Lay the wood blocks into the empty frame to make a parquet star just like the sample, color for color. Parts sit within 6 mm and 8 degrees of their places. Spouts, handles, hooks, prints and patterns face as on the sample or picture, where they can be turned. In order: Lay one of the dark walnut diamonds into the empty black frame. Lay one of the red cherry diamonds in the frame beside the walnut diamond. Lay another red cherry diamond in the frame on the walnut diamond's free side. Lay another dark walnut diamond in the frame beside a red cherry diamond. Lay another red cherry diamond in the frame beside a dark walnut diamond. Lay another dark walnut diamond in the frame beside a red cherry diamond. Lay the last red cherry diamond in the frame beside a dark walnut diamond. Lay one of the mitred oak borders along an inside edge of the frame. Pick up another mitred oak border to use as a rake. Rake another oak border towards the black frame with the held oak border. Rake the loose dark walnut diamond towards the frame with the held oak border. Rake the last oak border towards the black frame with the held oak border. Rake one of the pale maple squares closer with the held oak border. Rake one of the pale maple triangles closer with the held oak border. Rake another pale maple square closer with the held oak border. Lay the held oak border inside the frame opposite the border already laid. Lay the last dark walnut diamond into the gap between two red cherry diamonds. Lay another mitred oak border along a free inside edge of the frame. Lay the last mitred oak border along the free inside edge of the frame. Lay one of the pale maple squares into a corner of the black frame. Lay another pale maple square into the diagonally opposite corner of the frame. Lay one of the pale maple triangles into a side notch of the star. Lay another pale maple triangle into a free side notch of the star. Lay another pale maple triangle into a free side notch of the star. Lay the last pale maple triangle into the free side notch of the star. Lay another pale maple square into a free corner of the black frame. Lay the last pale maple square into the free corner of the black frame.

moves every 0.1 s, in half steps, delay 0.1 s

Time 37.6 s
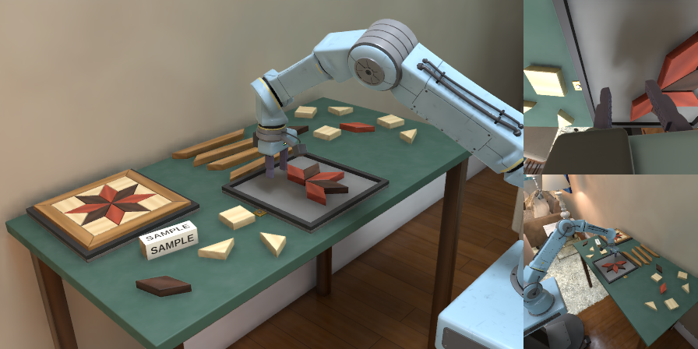C527 R496651549495600499556504583045e548567494

R440500393501472506500
R440500393502472507500
R440500390501470508500
R440500393501470508500e486502447
R440500393502472507500
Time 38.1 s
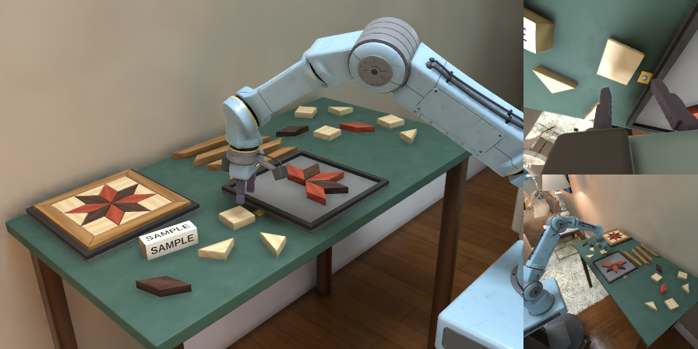C527 R480651519488599498530506595052e546564480

R440500393502472507500
R440500393502472507500
R440502393502472507500
R440500393504472508500
R440502393502472510500
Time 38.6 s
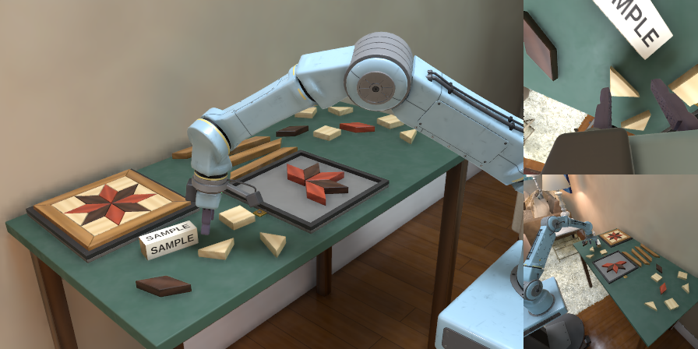C527 R463651490483598496503504600052e541567466

R443504395504472508500
R450512409504476508500
R460522429502482507500
R475524454502488504500
R488520477
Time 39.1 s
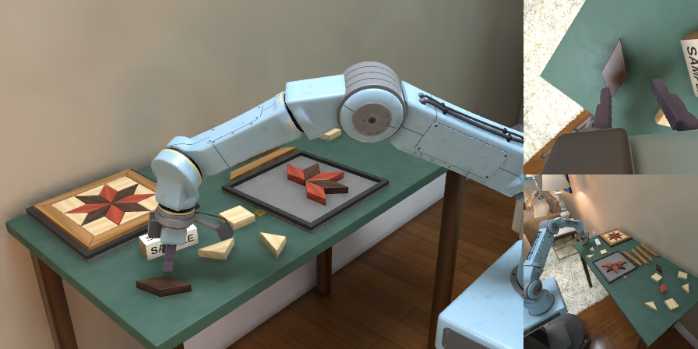C527 R448655463477597495478500598052e535577454

R495510493499498502500
hold
hold
hold
R500500500
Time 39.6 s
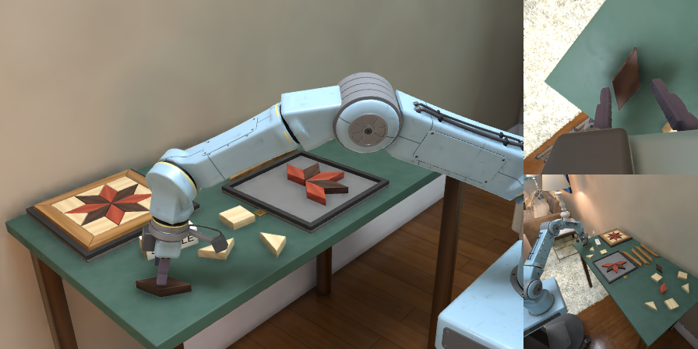C527 R447657461476597494476500597052e535579454

R500504500e499502492
R500508500
R501518498
R500526500
R500528500
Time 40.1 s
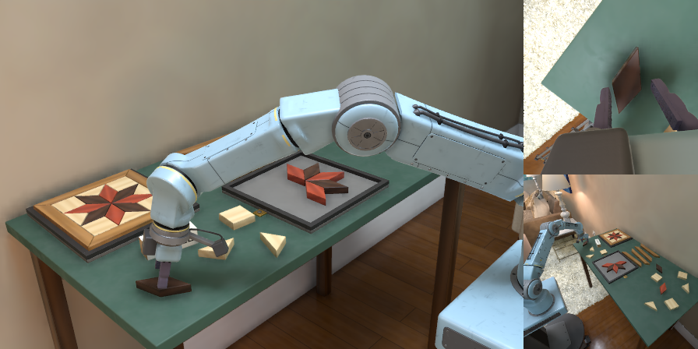C527 R447659461476597494477500597052e534579453

R500520500
R501512498500500500480
hold
hold
R500500500
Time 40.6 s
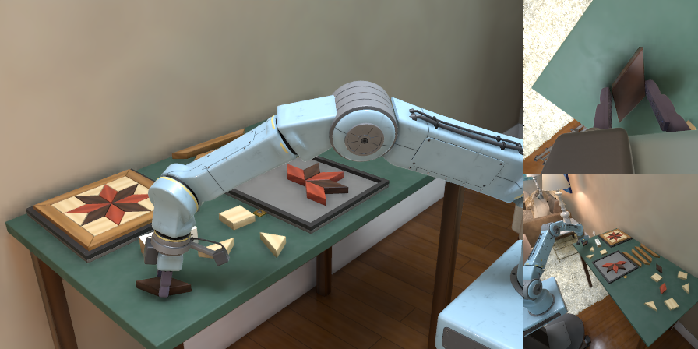C527 R447663461476597494476500597040e533582453

hold
hold
R500496500
R500488500
R502472504
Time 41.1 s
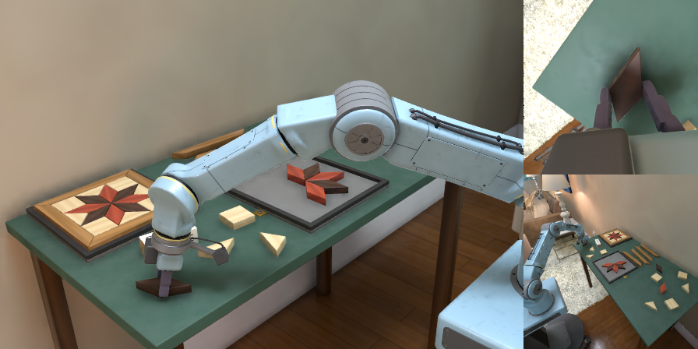C527 R447663461476597494477500597040e533581453

R505454509
R516446525500502500500
R526450547500504500500
R539464573501506498500
R551482590501506498500
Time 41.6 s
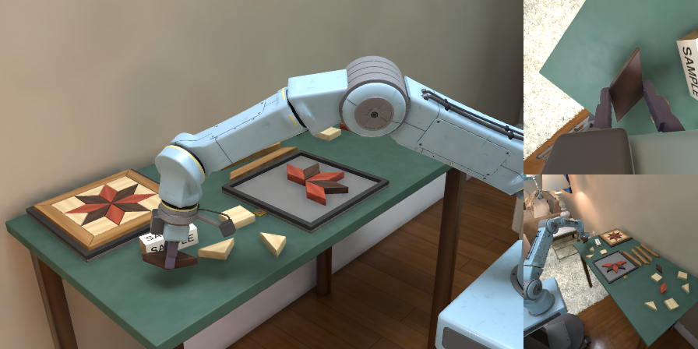C527 R452651469476597495479500598040e537573456

R558494600500506500500
R561498606500508500500
R560500607500508500500e528468551
R558500603500506500500e527476550
R560500605500506500500
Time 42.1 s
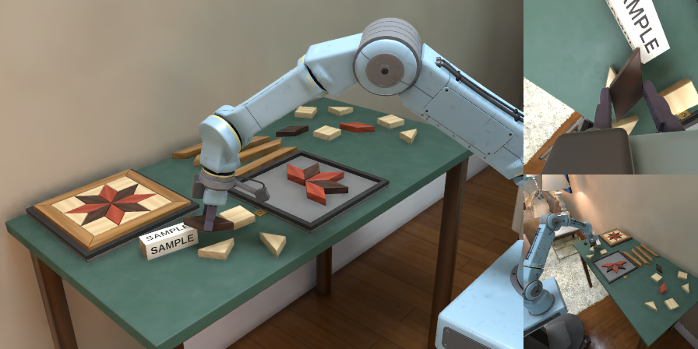C527 R469649499475597497486500599040e547560473

R561500606501508498500
R560498605501508498500
R560500605500508500500
R558500606500508500500
R558500606500506500500
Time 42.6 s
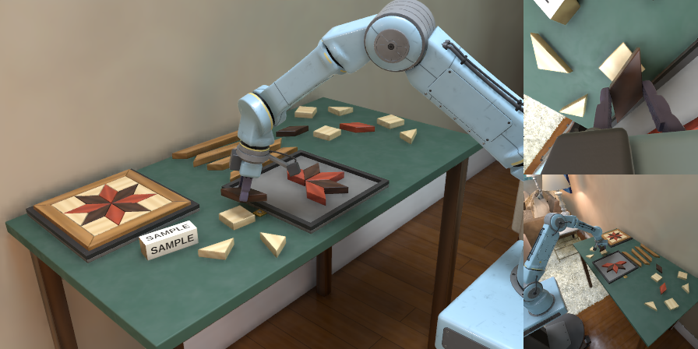C527 R484649525476597499492500600040e553557486

R558502603500506500500
R561506606500508500500e523506557
R556514599500508500500e519514553
R549522586500506500500e515518551
R537524566500504500500
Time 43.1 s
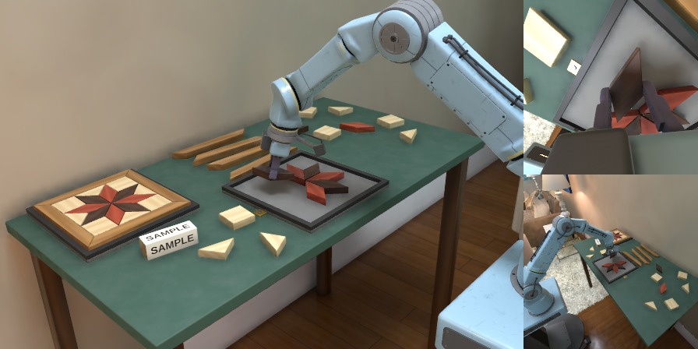C527 R502652555476597500499500600040e561559505

R523518542
R512510520500502500500
R505504507
hold
hold
R500504500
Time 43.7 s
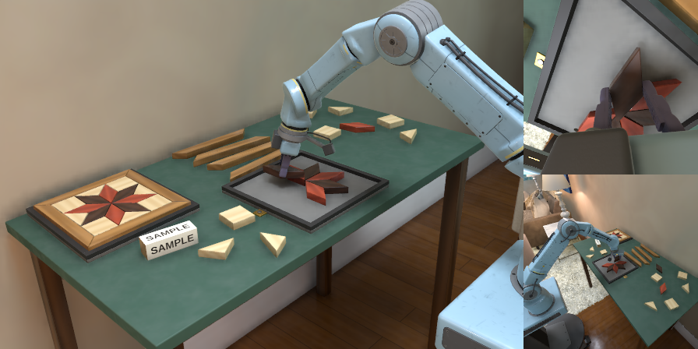C527 R505655561476597500501500600040e562562509

R500510500
R500518500
R501520498
R503520500
R503516503
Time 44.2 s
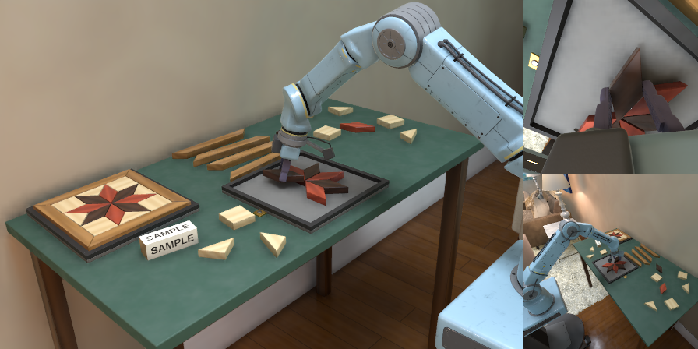C527 R505658561476597500501500600040e561563510

R502512504
R502508501
R500504500
hold
hold
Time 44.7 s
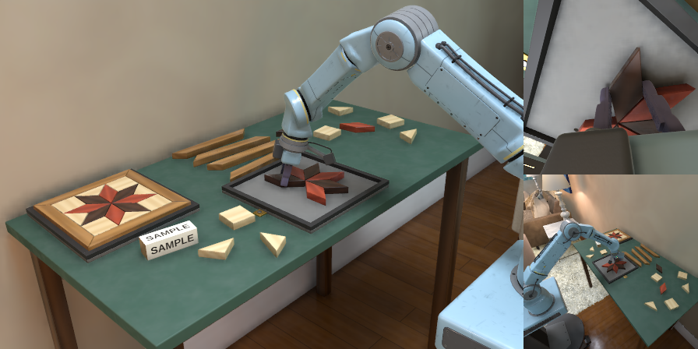C527 R506661562476597500501500600040e561564511

R500500500500500500510
R500500500500500500505
hold
hold
R500496500
R501486498
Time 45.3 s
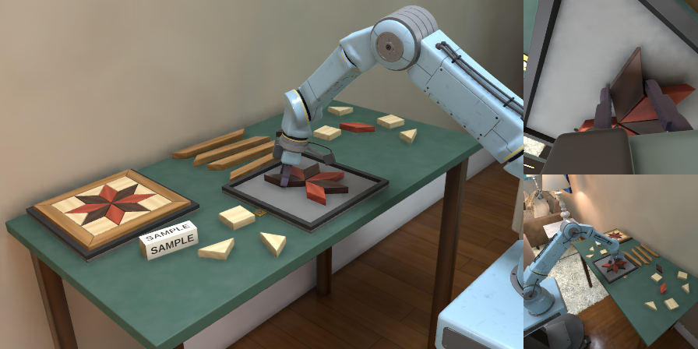C527 R506661562476597500501500600045e561564511

R503476503
R505470509503500500500
R516474528506500499500
R528486551511498499500
R542496578514498498500
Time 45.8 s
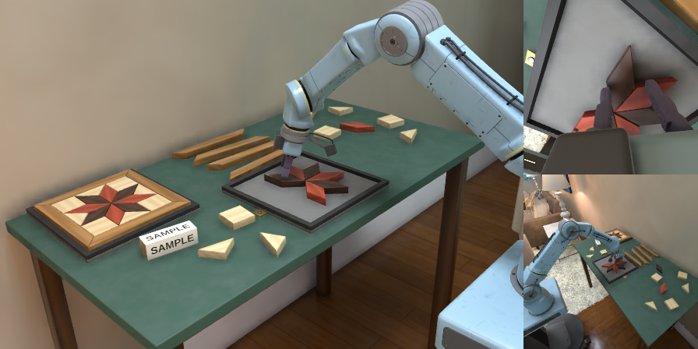C527 R508655566476597503501497600045e564562512

R553500594518498499500
R556500602520498501500
R558500606521498499500e520518539
R555502606520498498500
R558502606520498498500
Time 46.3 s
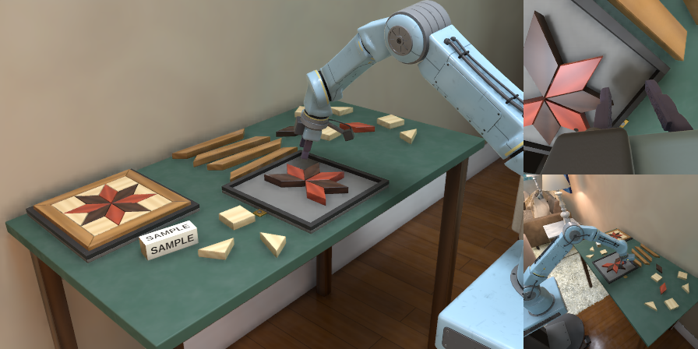C527 R521655589477595518499481598045e569564520

R558500606521498499500
R557500605522498498500
R557500605522500498500
R558500606521500499500
R558500606520498498500
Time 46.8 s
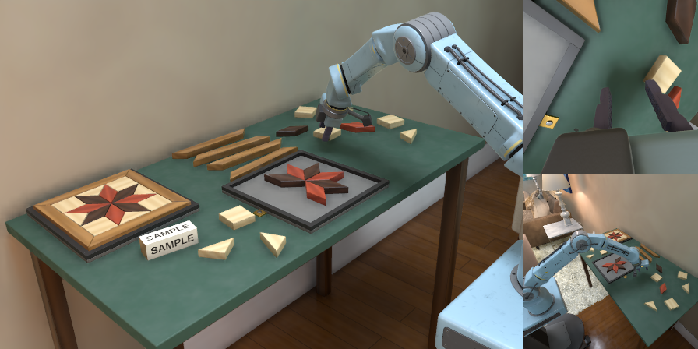C527 R539655622479590538496460592045e579575536

R558500606521498496500
R558500606522498498500
R558500606521500499500
R555500601520500498500
R548500590518498497500
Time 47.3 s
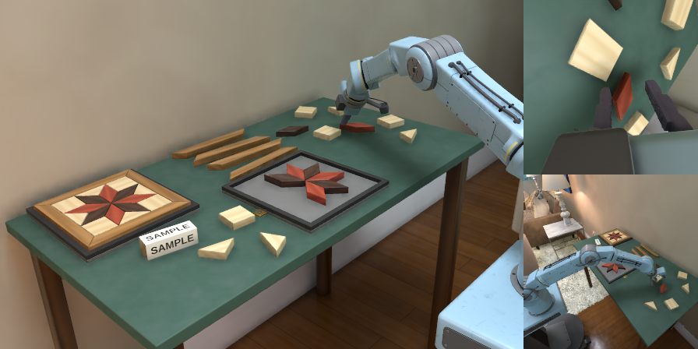C527 R554655648480583553494445584045e587588547

R537502569514500498500
R525502543510500500500
R511500524
R505500509503500500500
hold
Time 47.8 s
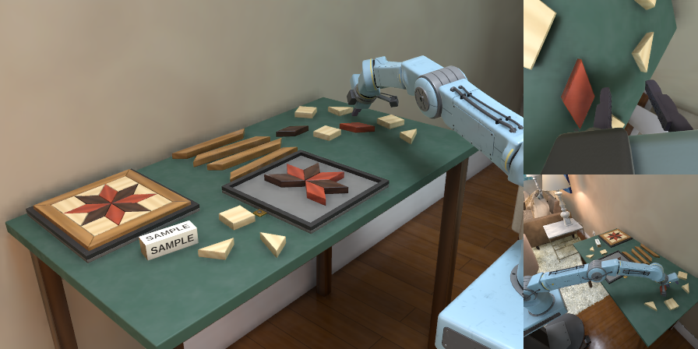C527 R563655664481577561492437577045e594607555

hold
hold
R497504500
R497510500
R500518500
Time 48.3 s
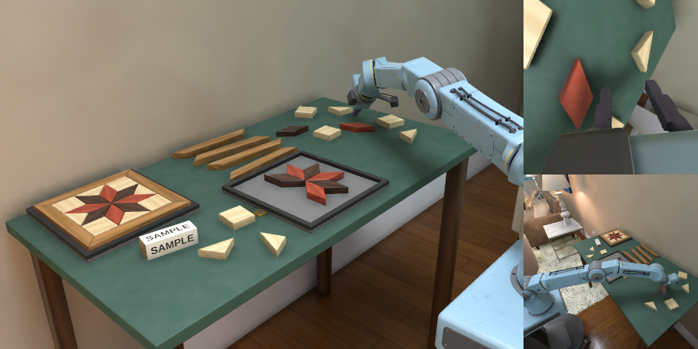C527 R563656664481576562492436576045e594607554

R500522500
R498520499
R498514499
R500506490497500500500
R502502481491500498500
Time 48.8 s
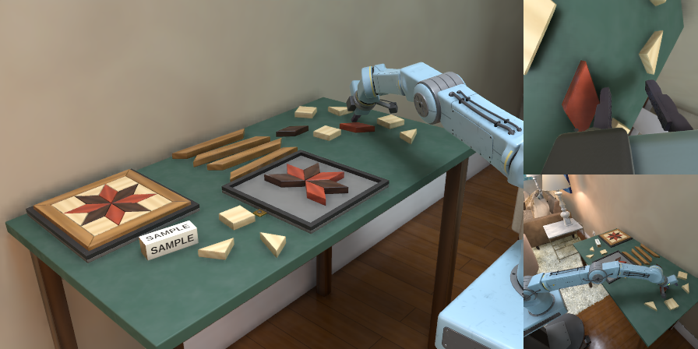C527 R562661664481577562492436577045e593608555

R502500476487500497500
R504502473485502496500
R506502467484502495500
R506500461481502495500
R504500460478502495500
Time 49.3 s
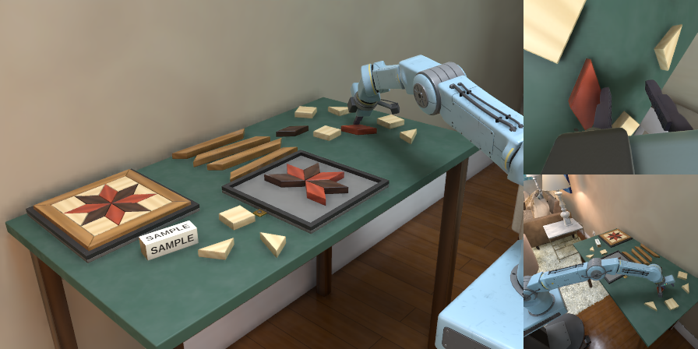C527 R563661657484583553491446583045e592602553

R504502457478502495500e485480490
R504502457479502494500
R504502457478502492500
R504502460478502492500
R504502460479500494500
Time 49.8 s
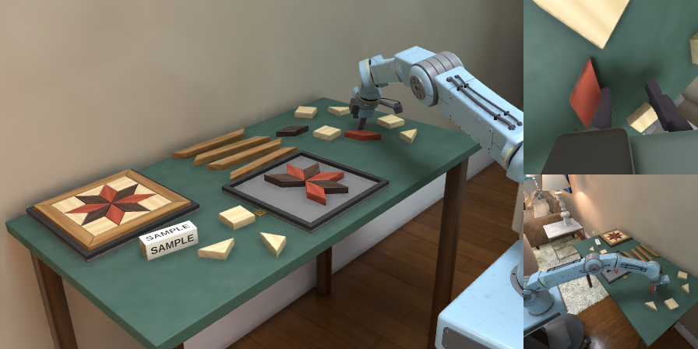C527 R565661646489593535491464593045e589596550

R505502463483500496500
R505502468485500496500
R503500474487500494500
R502498478488500496500
R500494490
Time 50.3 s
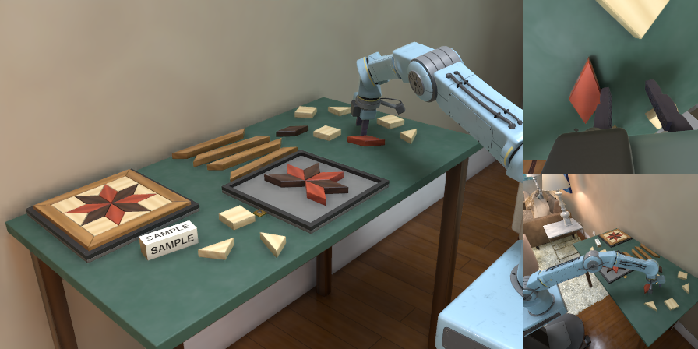C527 R565662636494598520490479597045e588593549

R500486500
R500482503
R500482503
R500488503
hold
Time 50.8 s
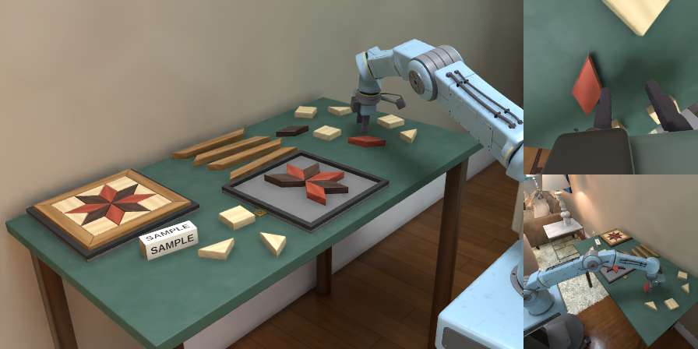C527 R566658635495598517490482598045e588593549

hold
hold
R500500487496500499500
R501498473490500497507
R502496453484500495500
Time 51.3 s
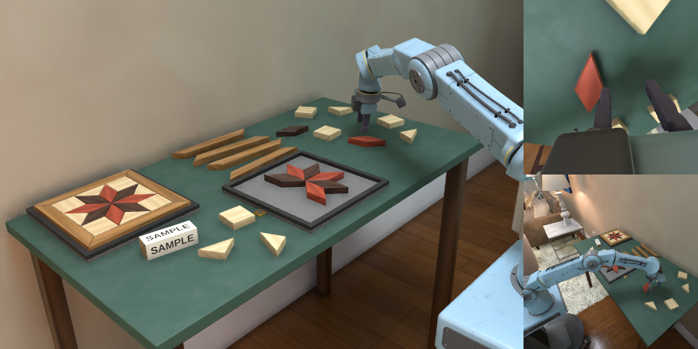C527 R566658633495599515489485598045e588592549

R503496438479500494500
R504496447484498495500
R502498466488498496500
R501500483
hold
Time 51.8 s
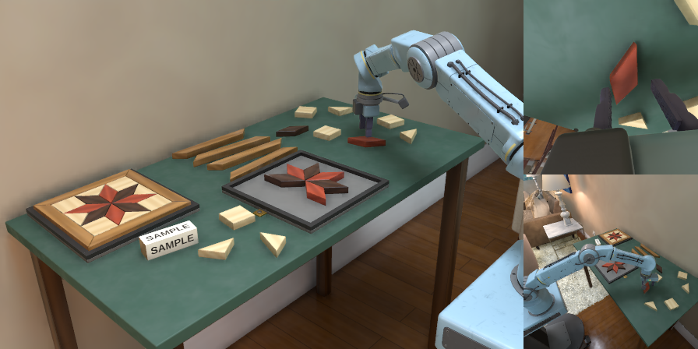C527 R566657621500600501488499599052e586585545

hold
hold
R500506500
R500514500
R500524500
R500530500
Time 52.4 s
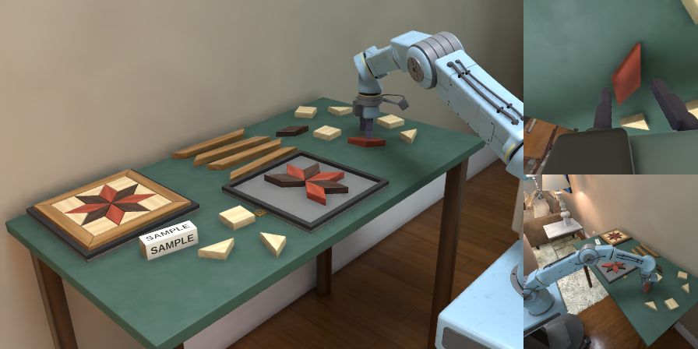C527 R566658621500600501488499599052e586585545

R500526500
R500518500500500500480
R500508500
hold
hold
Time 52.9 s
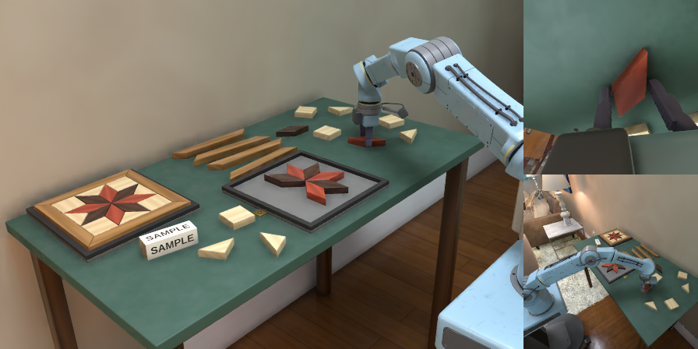C527 R567664621500600501488499599040e585588546

hold
hold
R500498500
R500492500
R497482497
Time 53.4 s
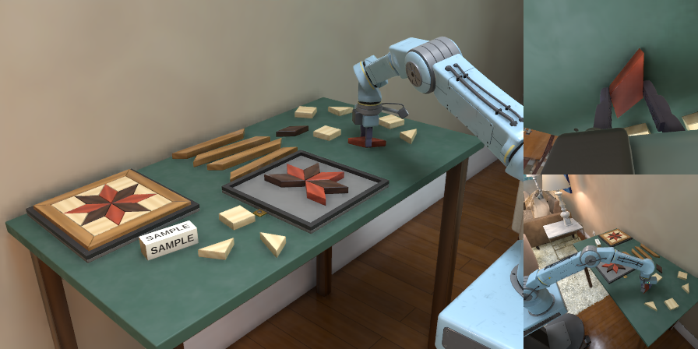C527 R566664621500600501488499599040e585587546

R488468486500496500500
R475460470500492500500
R458462450500486500500
R444474432498482499500
R434486419498478499500
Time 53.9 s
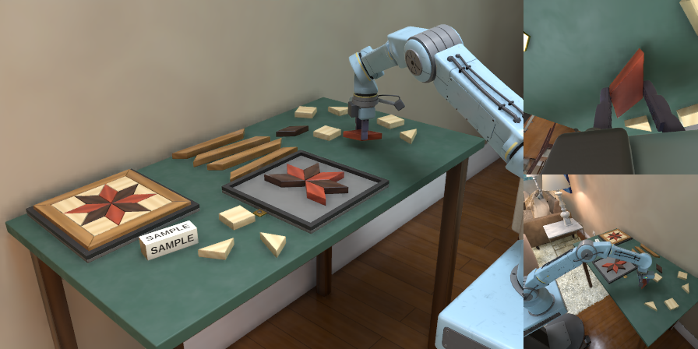C527 R559655613500600501481499598040e581576538

R428496414500476500500e460454445
R427500413500476500500e460462445
R426500410500476500500e464466446
R428498411500476500500
R425498411500476500500
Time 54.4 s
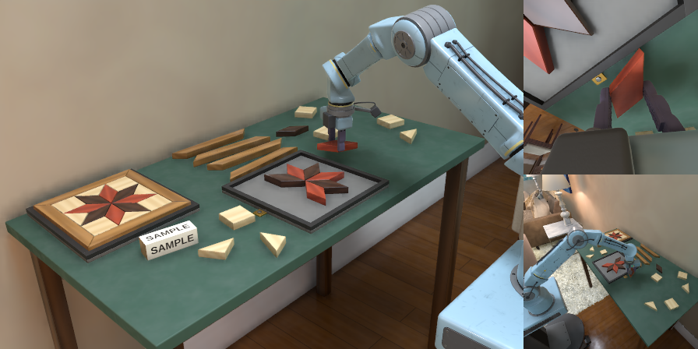C527 R542654592500600501461499592040e573567525

R427500413498476499500
R426502410498476499500
R426500410500476500500
R430500415499478502500
R438502424499480502500e470496458
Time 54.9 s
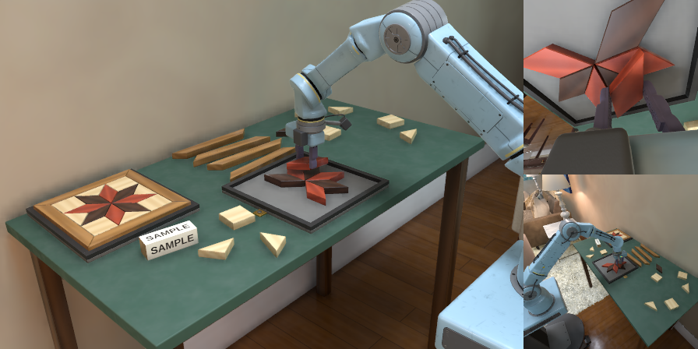C527 R521654567500600501441500581040e565561512

R448504437500482500500
R461506453500488500500
R477508474500494500500
R490506490500496500500
hold
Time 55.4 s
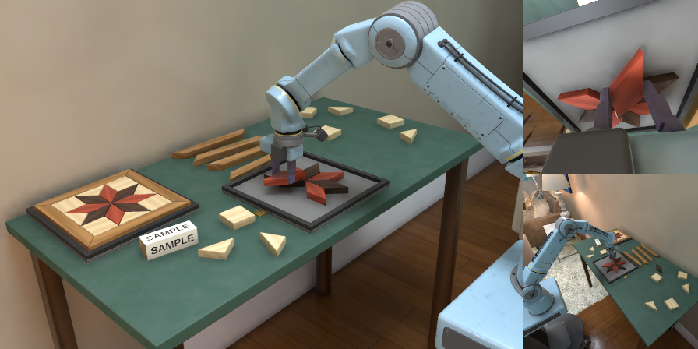C527 R509655552500600500430500572040e559561504

hold
hold
R500504500
R503510500
R503516500
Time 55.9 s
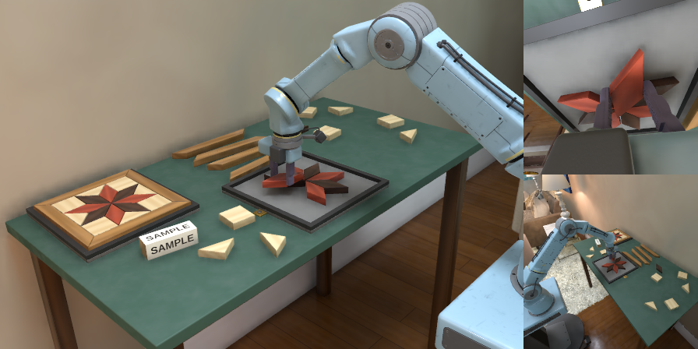C527 R508656551500600500430500571040e558562504

R503520503
R502520504
R503516503
R502512501
R502508501
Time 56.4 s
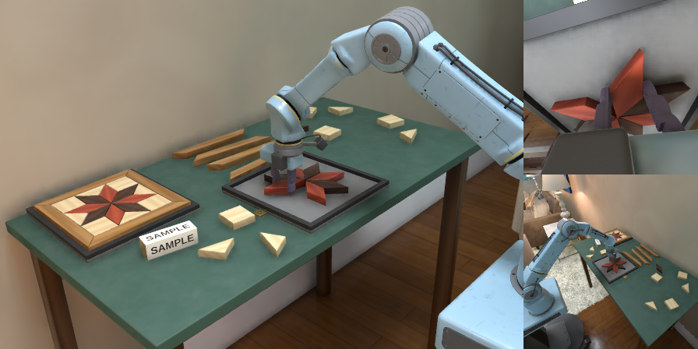C527 R509661552500600500430500571040e557564506

hold
hold
hold
R500500500500500500510
R500500500500500500505
hold
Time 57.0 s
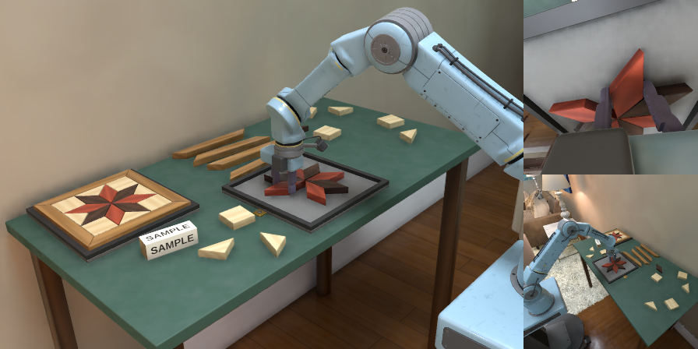C527 R509662552500600500430500571046e557564506

hold
hold
hold
R500496500
R500488500
R502478504
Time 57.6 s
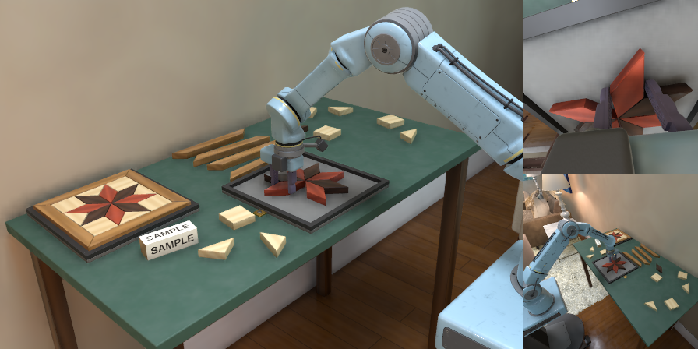C527 R509662552500600500430500571045e557564506

R500470513502500501500
R498472534503500503500
R495484563505498507500
R492496589507498508490
R490500608508498509500
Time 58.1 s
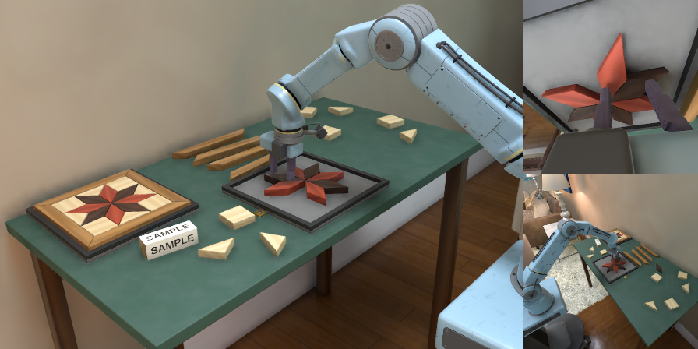C527 R509655560497600503429496571045e560564509

R489502619510498510500
R489502622510498510500
R488500616510498510500
R490502605510500510500
R493504582507500508500
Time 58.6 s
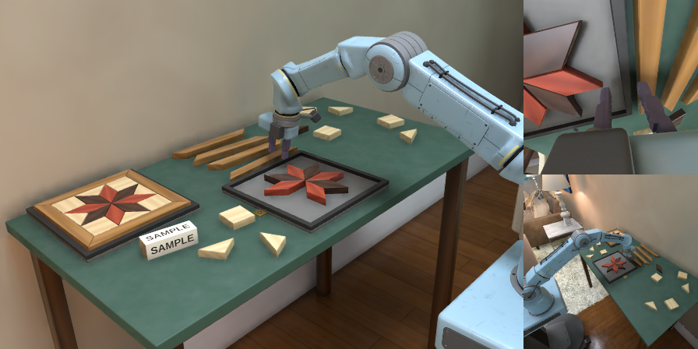C527 R506655594488599512429483568035e562585529

R496506553505498504500
R496506530
R498502512502500501500
hold
hold
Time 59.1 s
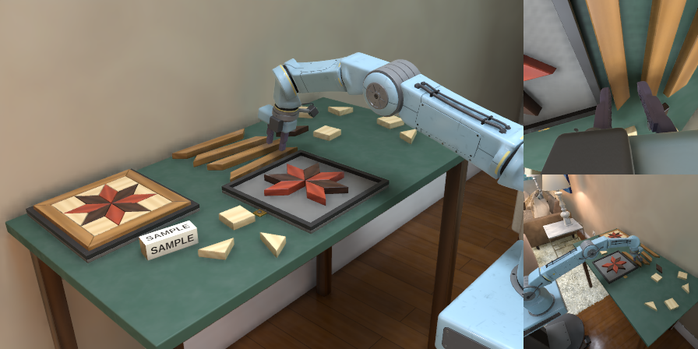C527 R505657604485598514429480567035e562595533

R498500499
hold
hold
R500504500
R500508500
R500516500
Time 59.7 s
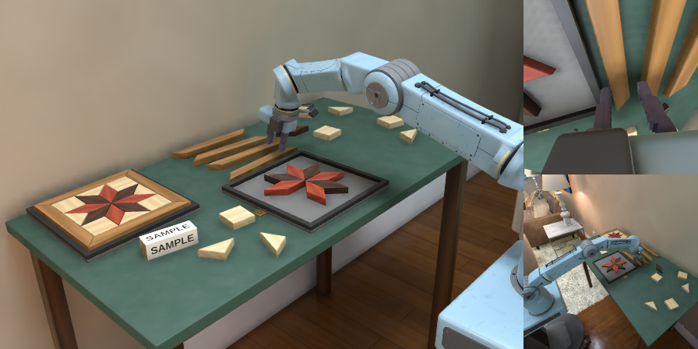C527 R505657604485598514429479567035e562595533

R500522500
R500526500
R500526500
R500520500
R500512500502500501487
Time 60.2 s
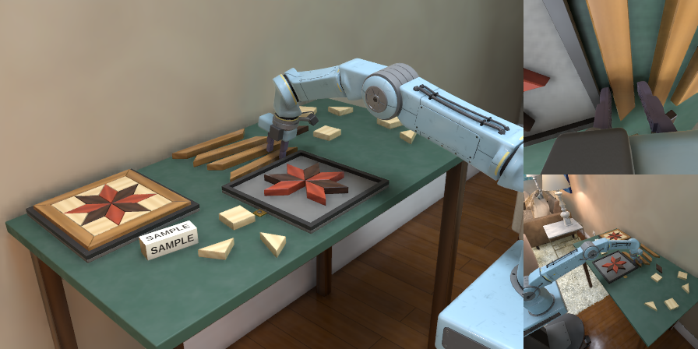C527 R505663604485598514429479567035e562597534

hold
hold
hold
hold
hold
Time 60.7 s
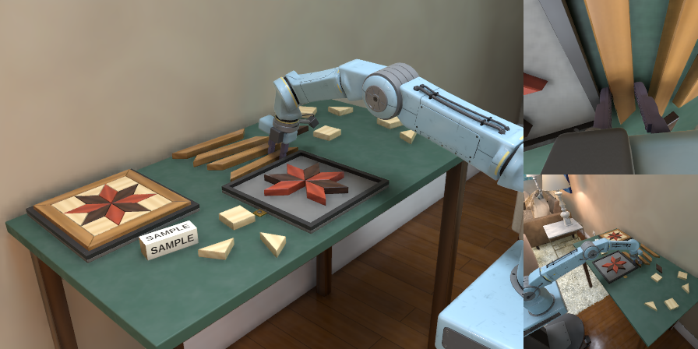C527 R505664604485598515429478567030e562597534

R500498500
R500492500
R500482500
R504466495
R510456488
R523460472
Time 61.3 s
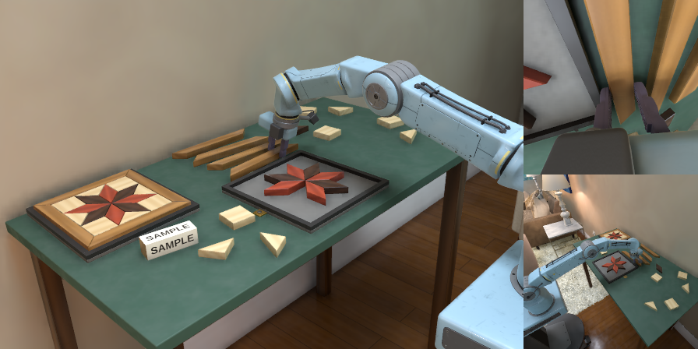C527 R505660604485598515429479567030e562594533

R534472458e515410466
R543484447498502499500
R549494442
R553500437
R561498428
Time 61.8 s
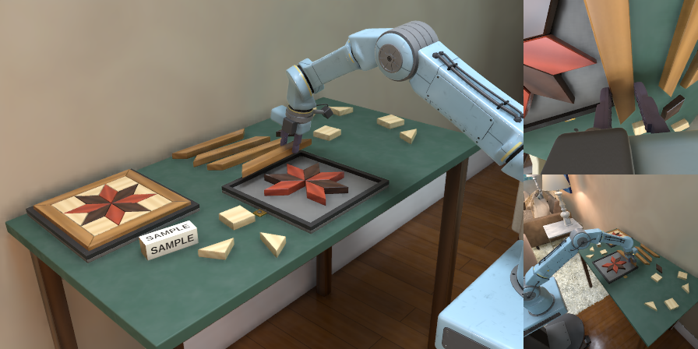C527 R515654592485598515430479568030e567572524

R568498419499502502500
R573498415
R574500411498502499500
R577500408
R577500408
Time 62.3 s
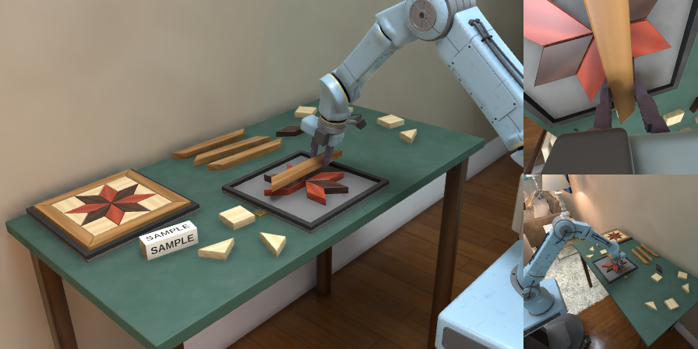C527 R533654570485598515431478569030e578551513

R570502420500502500500e534456458
R561506431e526466464
R543510450
R528510469
R513508484
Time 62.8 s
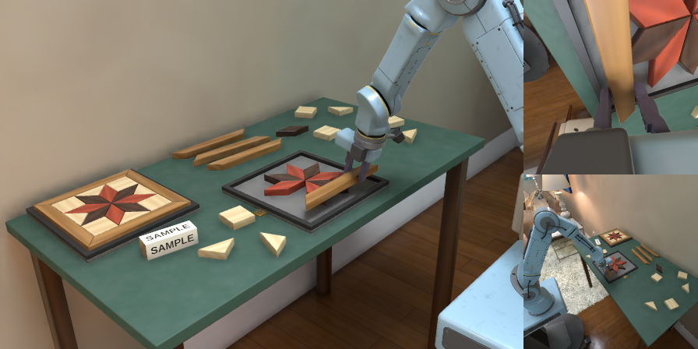C527 R551655549485598516431478569030e587539502

hold
hold
hold
R500500500501500498500
R500500500503500497500
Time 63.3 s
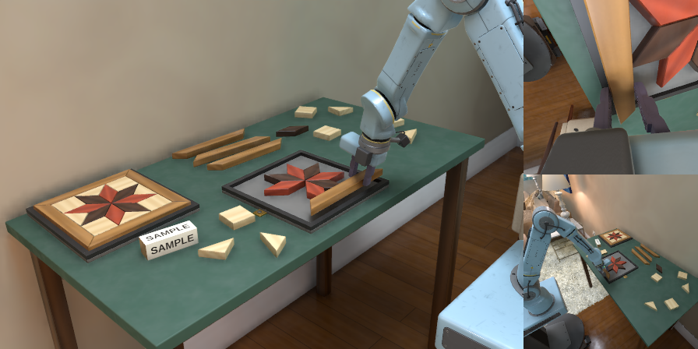C527 R552656548485598516431479569030e587539502

R500502500503500497500
R500508500
R499510502
R497508503
R499506502
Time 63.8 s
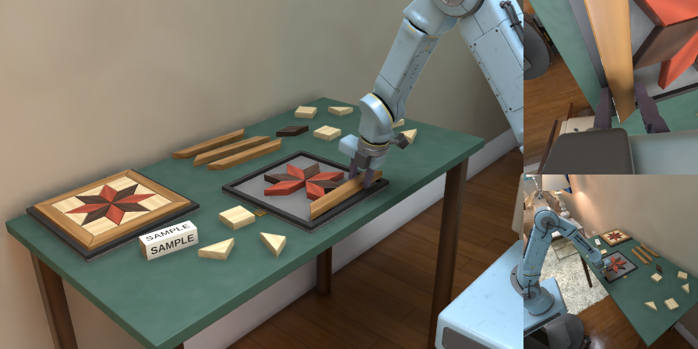C527 R552658548487598517431479569030e584540502

R500506500
R500508500
R500508500
R498508499
R498508499
